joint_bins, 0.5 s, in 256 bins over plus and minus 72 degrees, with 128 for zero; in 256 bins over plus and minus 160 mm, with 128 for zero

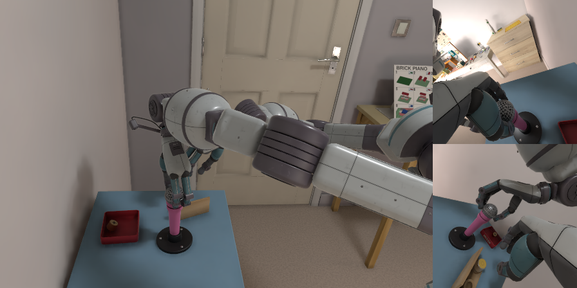R joints 72 55 -33 119 53 -62 8, 757 -230 167, 38 0 -93, 75 58 31, 31, tips 21 33 153, 33 84 154, 9 84 154. L joints 135 -6 -118 52 116 -115 172, 797 -73 178, 1 0 -100, 54 -84 0, 48, tips 22 -24 153, 30 -92 155, 6 -92 154. Torso joints 410. Camera 648 692 781, 4 -87 -48, -99 -9 6

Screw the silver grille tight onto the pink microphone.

128 128 128 128 128 128 128 66 128 128 128 128 128 128 128 128 128 134 140 133 165 90 148 75 72 127 134 130 128 124 129 129 126 129 128
